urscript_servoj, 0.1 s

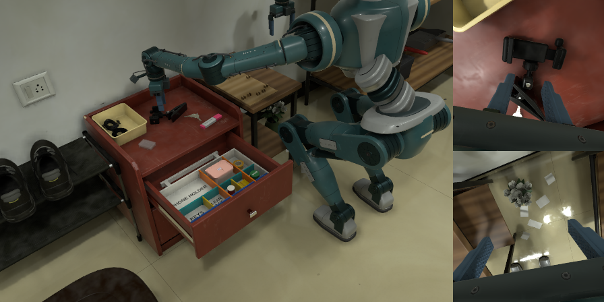R joints 91 15 -98 53 -84 85 -143, 604 -130 598, -1 0 -100, -1 -100 0, 110. L joints 66 57 -64 46 78 -85 41, 503 570 519, -1 -1 -100, 82 -57 0, 41. Torso joints 52. Base. Camera -805 1071 1386, 66 -40 -64, -56 -83 -7
servoj([1.5941, 0.2703, -1.7104, 0.9208, -1.4724, 1.4854, -2.4918]) # right
rq_move(0) # right
servoj([1.1455, 1.0015, -1.1203, 0.7997, 1.3546, -1.4844, 0.7181]) # left
rq_move(161) # left
set_torso([0.052])
set_base([0.000, 0.000, 0.0000])

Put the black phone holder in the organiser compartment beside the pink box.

servoj([1.1543, 0.9769, -1.1220, 0.7625, 1.3363, -1.4753, 0.7565]) # left
set_base([0.000, 0.000, -0.0004])
